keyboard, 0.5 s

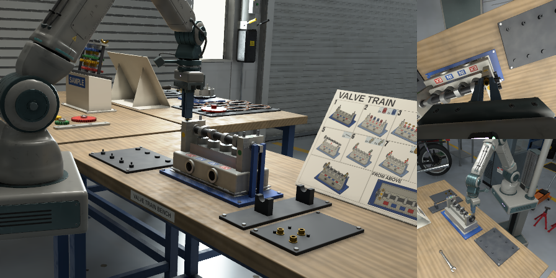R -50 242 1452, 0 100 -1, -41 1 91, 12. Base. Camera 1244, 1 21 98, 100 -4 0

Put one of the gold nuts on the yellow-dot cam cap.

> f2 e55 x12
